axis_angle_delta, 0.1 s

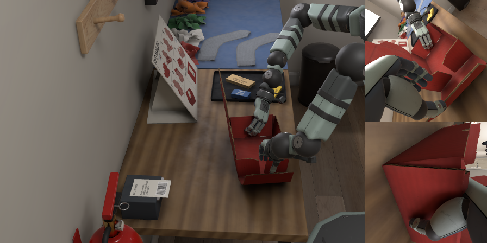R 489 -94 27, 57 5 -82, -7 100 1, 21, tips 12 22 104, 17 56 105, 4 55 105, -10 52 102. L 460 235 141, 12 -15 -98, -7 99 -16, 36, tips 13 -15 105, 17 -64 105, 3 -64 105, -11 -63 102. Base. Camera 634 1405 1105, 5 -82 -57, -100 -3 -5

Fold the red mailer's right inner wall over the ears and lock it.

right position: 0.0 -0.3 -1.3; rotation: -0.66 -0.69 0.30 0.4; gripper: 0.6; thumb: 0.4 2.8 -1.1; index: 0.0 -1.4 -0.5; middle: 0.0 -1.0 -0.4; ring: 0.0 -0.4 -0.1
left position: 0.1 -4.9 -0.4; rotation: 0.69 -0.71 0.10 7.6; gripper: 2.6; thumb: 0.1 -1.0 -0.2; index: 0.0 0.7 -0.1; middle: 0.0 0.3 -0.1; ring: 0.0 0.2 0.0
base: 0.0 0.0 0.0
